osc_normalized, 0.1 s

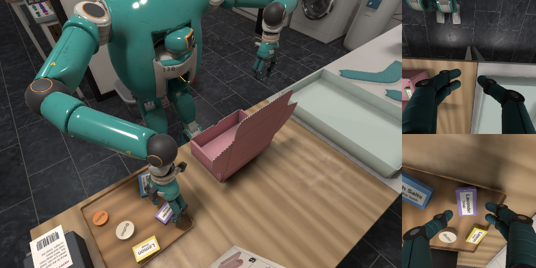R 564 -318 854, 6 -14 -99, 94 35 0, 59, tips 0 -38 145, 12 38 147, -12 38 147. L 352 277 934, 6 0 -100, 0 100 0, 29, tips 0 24 146, 12 -23 147, -12 -23 147. Base. Camera 850 -384 1480, -54 37 -75, 58 81 -2

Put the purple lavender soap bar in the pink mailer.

[0.002, -0.001, -0.044, 0.010, -0.004, -0.002, 0.05, 0.000, 0.000, 0.000, 0.000, 0.000, 0.000, 0.000, 0.000, 0.000, 0.000, 0.000, 0.000, 0.000, 0.000, 0.000, 0.54, 0.000, 0.000, 0.000, 0.000, 0.000, 0.000, 0.000, 0.000, 0.000, 0.000, 0.000, 0.000]
